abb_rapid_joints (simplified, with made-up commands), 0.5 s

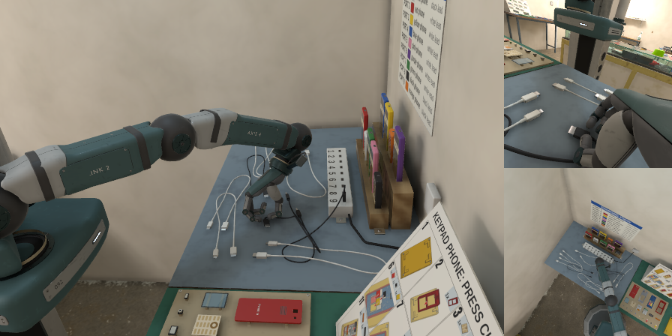R joints -45 82 32 110 -139, 456 347 3, 11 -45 -88, -97 -22 0, 6, tips 16 32 105, 18 61 108, 6 43 74. Torso joints 624. Base. Camera 619 -487 606, -19 87 -46, 98 15 -11
MoveAbsJ [-44.9,82.3,32.5,110.1,-138.6], v10, fine, tool0;
g_MoveTo 5.6;
Set_thumb [16.3,31.5,104.6];
Set_index [18.0,60.9,107.8];
Set_middle [6.2,43.4,73.9];
Set_torso [623.5];
Set_base [0.0,0.0,0.0];

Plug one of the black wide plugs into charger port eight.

MoveAbsJ [-44.8,84.6,29.2,111.1,-138.5], v30, fine, tool0;
g_MoveTo 6.6;
Set_thumb [16.9,30.4,104.1];
Set_index [17.9,60.6,107.7];
Set_middle [6.1,43.6,73.4];
